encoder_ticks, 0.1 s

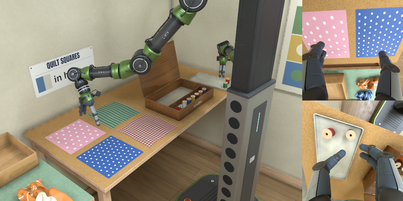R joints 35 -13 100 -19 -52 -149, 361 -448 111, 0 1 -100, -52 86 1, 34, tips 0 -26 146, 12 25 147, -12 25 147. L joints 41 33 52 -27 -114 -45, 442 594 167, 0 0 -100, -100 0 0, 126, tips 0 75 145, 12 -74 147, -12 -74 147. Torso joints 839. Base. Camera -760 1213 965, 66 -58 -48, -67 -74 -4
2445,1905,3188,1831,1457,354,34,0,-26,146,12,25,147,-12,25,147,2512,2418,2634,1738,752,1533,126,0,75,145,12,-74,147,-12,-74,147,839,0,0,2048

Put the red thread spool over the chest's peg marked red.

2512,1978,3091,1806,1476,386,33,0,-25,146,12,24,147,-12,25,147,2512,2418,2635,1737,752,1533,126,0,75,145,12,-74,147,-12,-74,147,839,0,0,2048
